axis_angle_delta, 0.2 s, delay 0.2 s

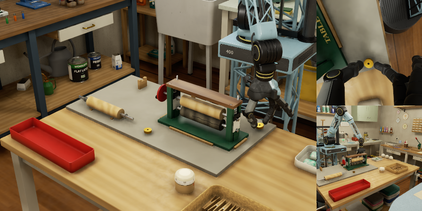R 497 266 49, 0 0 -100, -92 39 0, 28, tips 0 -28 174, 30 118 163, 0 23 176, -30 120 161. Base. Camera 1923 916 936, -69 -55 -47, -61 79 -2

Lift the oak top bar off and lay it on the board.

position: 0.0 0.0 8.8; rotation: 0.22 0.04 -0.98 0.1; gripper: 4.2; thumb: 0.0 -0.6 0.2; index: 0.0 0.7 -0.6; middle: 0.0 0.7 0.2; ring: 0.0 0.5 -0.4
base: 0.0 0.0 0.0
